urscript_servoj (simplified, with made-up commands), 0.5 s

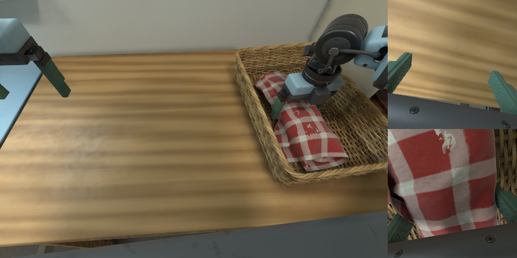R joints 125 57 -103 104 -90 81 -136, 507 -319 32, -1 -1 -100, 4 -100 1, 101. L joints 149 51 -108 104 108 -89 46, 500 269 182, 0 -1 -100, -8 -100 1, 110. Torso joints 352. Base. Camera 203 -8 441, 56 -6 -83, -11 -99 0
right: servoj([2.1890, 0.9967, -1.8053, 1.8147, -1.5753, 1.4115, -2.3662])
right: rq_move(22)
left: servoj([2.5960, 0.8844, -1.8901, 1.8210, 1.8864, -1.5542, 0.8081])
left: rq_move(0)
set_torso([0.352])
set_base([0.000, 0.000, 0.0000])

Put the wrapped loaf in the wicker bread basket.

right: servoj([2.1816, 0.9963, -1.8066, 1.8215, -1.5798, 1.3988, -2.3585])
right: rq_move(0)
set_base([0.000, 0.000, 0.0001])
